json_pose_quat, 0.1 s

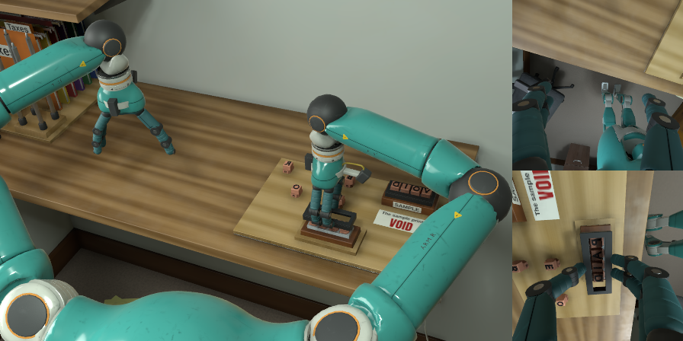R 492 -162 962, -2 0 -100, -97 24 2, 34, tips 0 -25 145, 12 26 146, -12 26 146. L 489 224 1106, 0 0 -100, 0 -100 0, 126, tips 0 75 145, 12 -74 147, -12 -74 147. Camera -449 -288 1867, 74 21 -64, 20 -98 -9
{"right": {"position": [0.492, -0.162, 0.962], "rotation": [0.006, 0.616, -0.788, -0.005], "gripper": 0.034, "thumb": [0.000, -0.025, 0.145], "index": [0.012, 0.026, 0.146], "middle": [-0.012, 0.026, 0.146]}, "left": {"position": [0.489, 0.224, 1.106], "rotation": [0.000, 1.000, 0.000, 0.000], "gripper": 0.126, "thumb": [0.000, 0.075, 0.145], "index": [0.012, -0.074, 0.147], "middle": [-0.012, -0.074, 0.147]}}

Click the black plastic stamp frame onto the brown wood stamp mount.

{"right": {"position": [0.492, -0.162, 0.960], "rotation": [0.005, 0.616, -0.788, -0.010], "gripper": 0.019, "thumb": [0.000, 0.009, 0.128], "index": [0.012, -0.003, 0.135], "middle": [-0.012, -0.003, 0.136]}, "left": {"position": [0.490, 0.224, 1.106]}}
